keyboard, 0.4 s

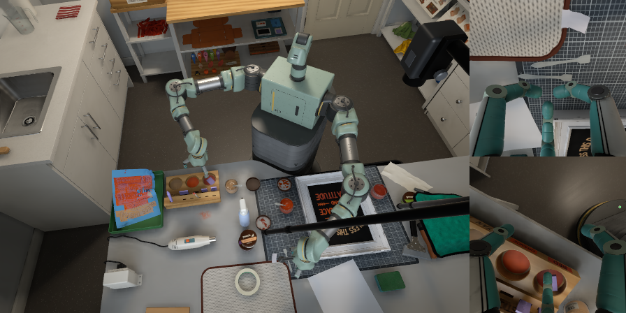R -267 1235 733, -15 98 14, 99 13 10, 118, tips 0 -67 147, 58 34 147, -58 34 147. L 193 1245 248, 0 100 0, -58 0 82, 21, tips 0 18 133, 16 -9 132, -16 -9 132. Base. Camera 1280, -6 84 53, 100 7 0

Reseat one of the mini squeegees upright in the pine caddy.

R> f5 s2
